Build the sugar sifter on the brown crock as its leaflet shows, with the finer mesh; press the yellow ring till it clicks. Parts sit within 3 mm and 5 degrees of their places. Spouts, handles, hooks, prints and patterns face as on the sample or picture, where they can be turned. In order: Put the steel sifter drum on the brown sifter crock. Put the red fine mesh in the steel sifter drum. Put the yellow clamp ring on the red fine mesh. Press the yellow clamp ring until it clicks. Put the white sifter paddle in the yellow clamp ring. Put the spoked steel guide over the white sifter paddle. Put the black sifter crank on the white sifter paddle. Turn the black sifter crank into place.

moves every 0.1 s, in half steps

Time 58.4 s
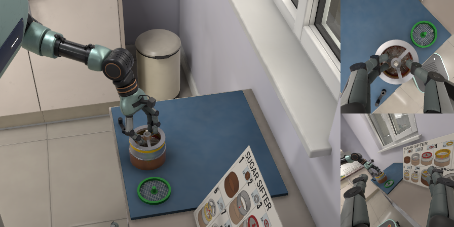C542 R487755424551507586580534450126t500425646i512574647m488574647e387722398 L484788546530593480441502419037t500527646i512473647m488474647e392718580

L489468511500498500500
L478454521498496499500
L467466540498488499500
L455500561498478499500
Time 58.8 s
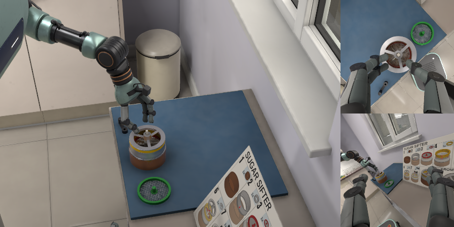C542 R487755424551507586580534450126t500425646i512574647m488574647e387722398 L480781551531593481444502417037t500527646i512473647m488474647e390710592

L447522575498470499500
L446530580498468499500
L446530580497468498500
L448530576497470498500
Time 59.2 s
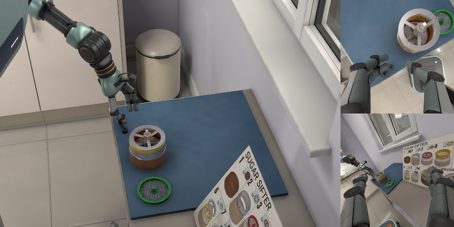C542 R487755424551507586580534450126t500425646i512574647m488574647e387722398 L469786568536593487465501406037t500527646i512473647m488473647e387693608

L449534572498470499500
L457538563498470499500
L469536544500476497500
L484528521501484498500
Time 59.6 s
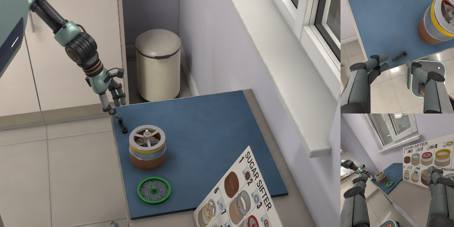C542 R487755424551507586580534450126t500425646i512574647m488574647e387722398 L460794581539592494485499401037t500527646i512473647m488473647e384687610

L494520508500490500500
hold
hold
hold
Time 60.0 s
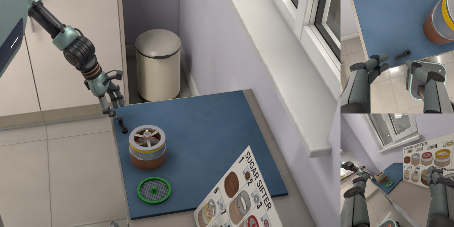C542 R487755424551507586580534450126t500425646i512574647m488574647e387722398 L459797583539592495490499401037t500527646i512473647m488473647e382690608

hold
hold
L501516498502500501500t500494500i500506500m500506500
L505532496
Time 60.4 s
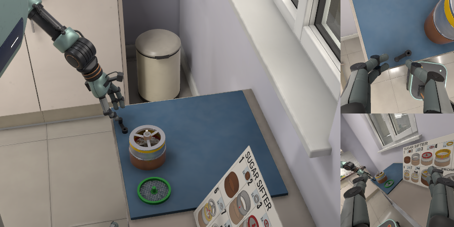C542 R487755424551507586580534450126t500425646i512574647m488574647e387722398 L460800582539592496490500401033t500525646i512475647m488476647e382692606

L505536496
L504534498t500495499i500504499m500504499
L503526500t500499500i500501500m500501500
L503516500t500501500
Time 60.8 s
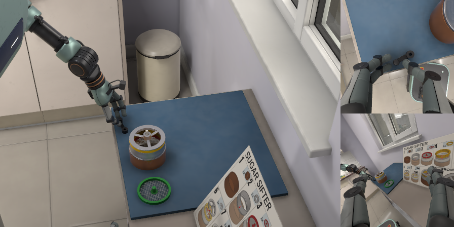C542 R487755424551507586580534450126t500425646i512574647m488574647e387722398 L461806582539592496490500401024t500520645i512479647m488480647e381699599

L500508500
Lt500501500
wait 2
Lt500495500i500505500m500506500
hold
